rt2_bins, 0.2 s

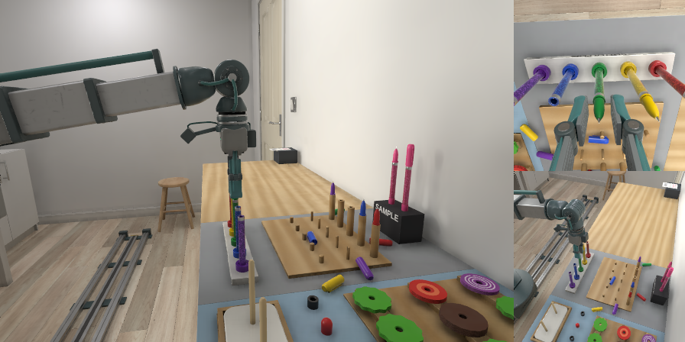R 743 4 965, 0 0 -100, -2 100 0, 24. Base. Camera 701 -599 1141, 15 96 -22, 99 -15 -2

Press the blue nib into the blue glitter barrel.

0 151 128 135 128 128 128 191 128 128 128
